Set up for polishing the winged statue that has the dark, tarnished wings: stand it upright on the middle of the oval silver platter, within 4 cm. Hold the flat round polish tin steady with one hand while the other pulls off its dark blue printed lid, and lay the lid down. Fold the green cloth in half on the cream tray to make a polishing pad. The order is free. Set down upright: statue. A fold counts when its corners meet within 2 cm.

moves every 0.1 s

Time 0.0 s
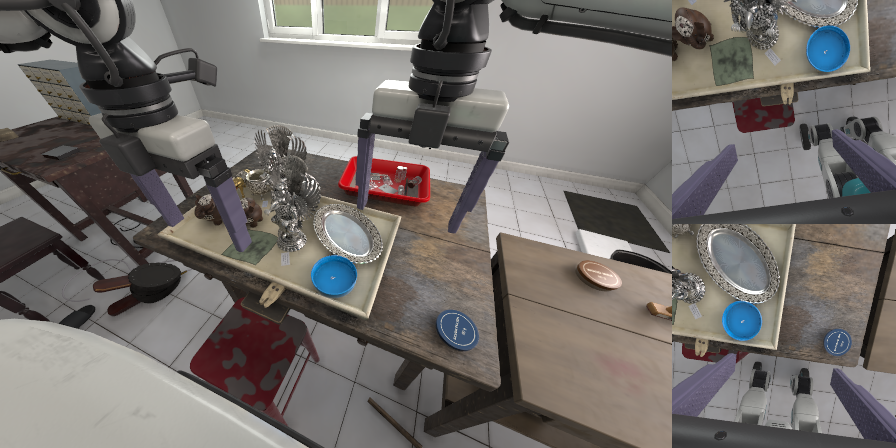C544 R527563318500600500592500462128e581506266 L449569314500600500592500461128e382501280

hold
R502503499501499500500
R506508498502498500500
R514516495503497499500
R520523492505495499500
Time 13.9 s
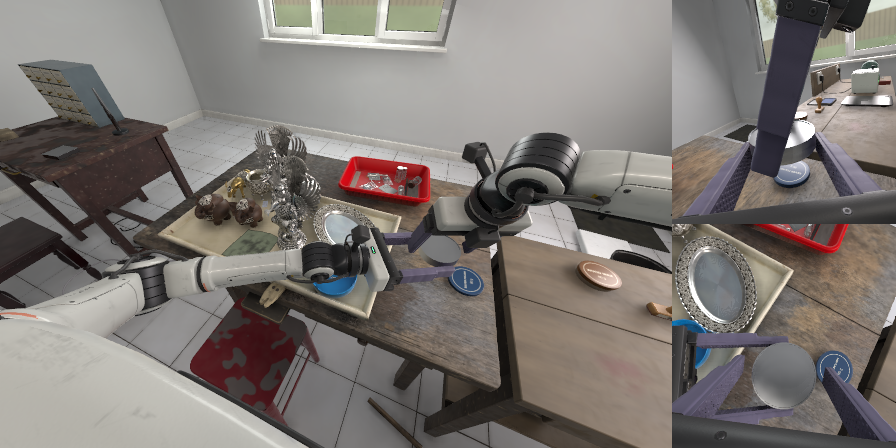C544 R555598331500593538600500499106e608525255 L557601330597514518518500402081e418588303

hold
R500499500500500500460
R500499500500500500460
R500500500500500500460
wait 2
R500500500500500500460
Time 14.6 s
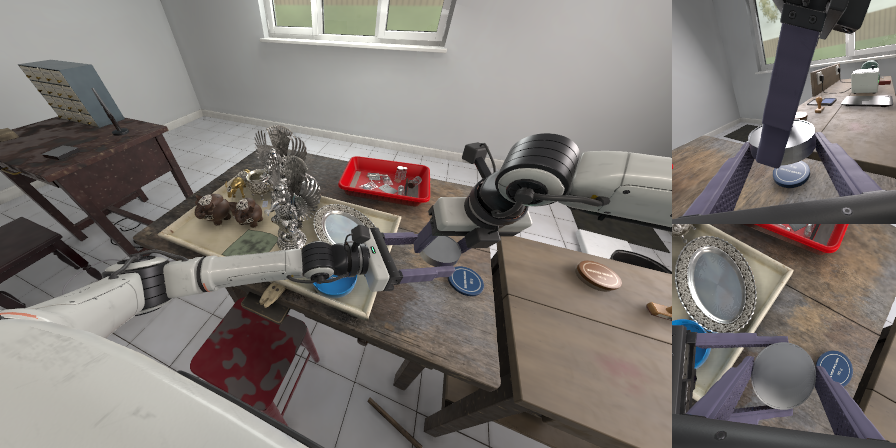C544 R555598332500593538600500499081e608525255 L557601330597514518518500402081e418588303

R500500500500500500490
R500500500500500500490
R500500500500500500490
hold
hold
hold
hold
L500500500500500500527
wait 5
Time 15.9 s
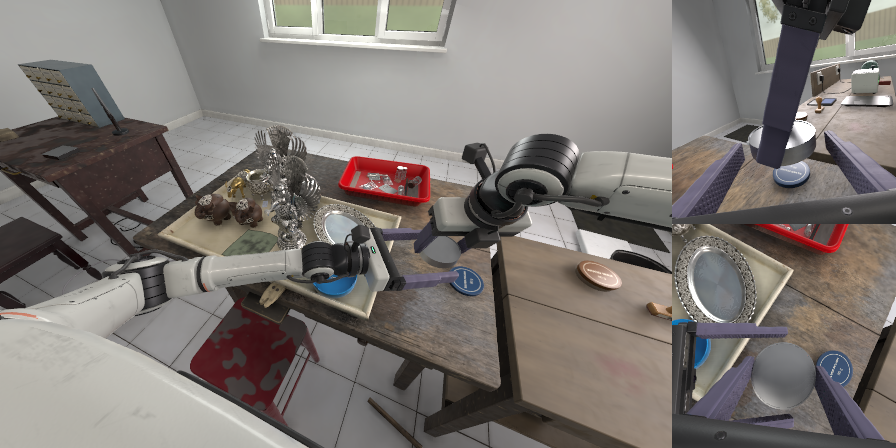C544 R555598332500593537600500499080e608525255 L557601330597514518518500402108e418588303

hold
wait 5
L496499499
L490498498
L481497497
L471496495
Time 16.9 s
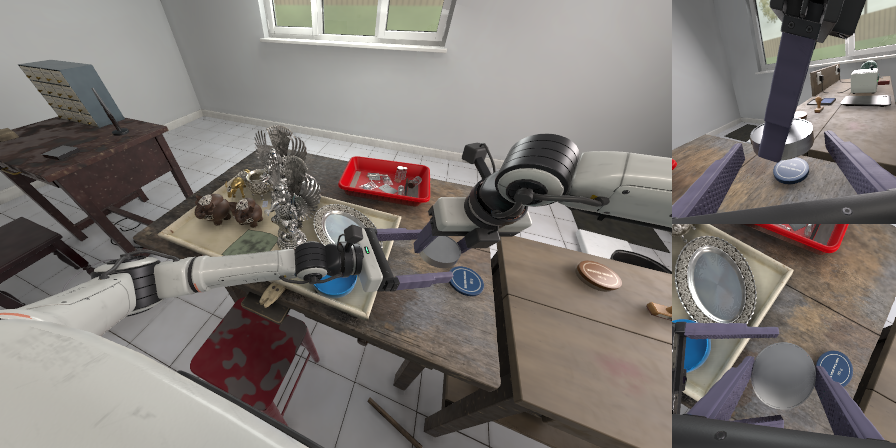C544 R555598332500593538600500499080e608525255 L552601329597514518518500402108e413586302

R501502497 L462494493
R502506493 L455492493499499502500
R505514487 L454489495498498505500
R509522481 L456487497497497508500
R512529475 L459485499495496512500
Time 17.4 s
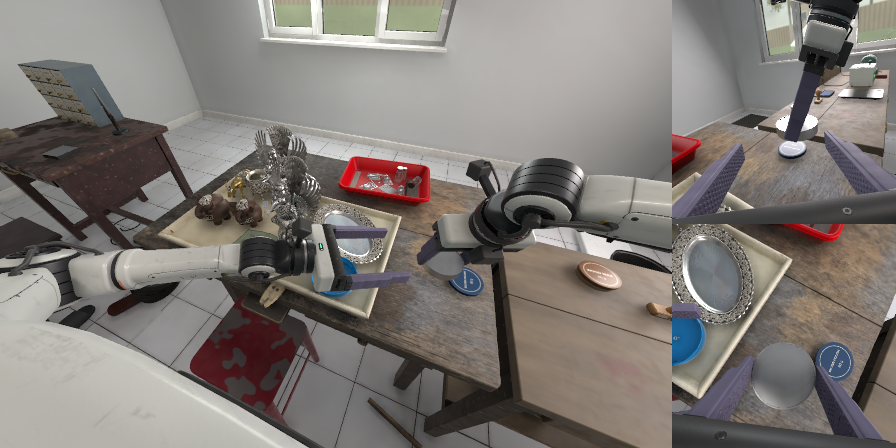C544 R557604326500593538600500499080e612527251 L529596326595522520521498402108e392573296

R514535469 L461483501494495515500
R514537467e516513480 L462481503494494516500
R514537468 L462481503494494516500
R512535472 L462482503494494516500
R510533477 L462481503493494516500
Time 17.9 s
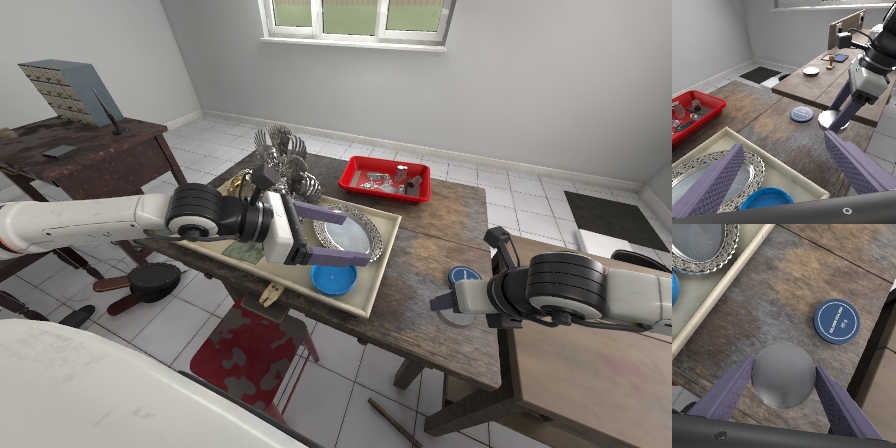C544 R565624309500593538600500499080e620536241 L507585328582551527533495406108e379550292

R507528484 L461481503493494517500
R504522490 L460481502493494517500
R502515495 L460481502493494517500
R501509499 L460480502493494517500
R501506500500500500526 L460481502494494516500
